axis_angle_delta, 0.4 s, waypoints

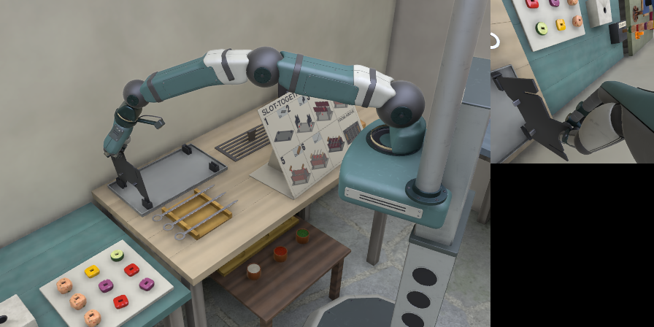R 801 224 190, 42 -46 -78, 24 89 -39, 0, tips 15 40 124, 20 54 126, 4 51 125. Base. Camera -146 1130 1042, 40 -70 -59, -88 -48 -2

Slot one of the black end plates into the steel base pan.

position: -0.1 -0.2 -0.3; rotation: -0.89 -0.45 -0.10 0.3; thumb: -0.4 2.3 -1.1; index: -0.1 -2.0 -0.8; middle: 0.1 -0.7 -0.4
base: 0.0 0.0 0.0
